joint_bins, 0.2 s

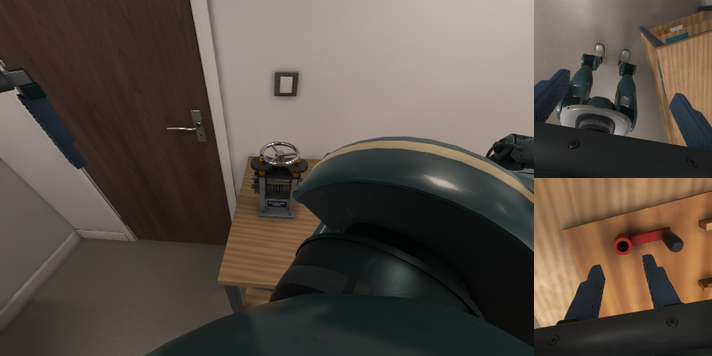R joints 81 140 -117 64 -68 64 -121, -158 -716 106, 0 0 -100, 63 -78 0, 43. L joints 129 9 -90 88 -52 97 -99, 351 -32 445, 0 0 -100, 0 -100 0, 110. Torso joints 494. Base. Head -54 41. Camera 78 -68 570, 44 -61 -66, -81 -58 0

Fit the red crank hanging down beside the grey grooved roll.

129 128 128 128 128 128 128 99 128 128 128 128 128 128 128 255 128 128 128 128 128 128
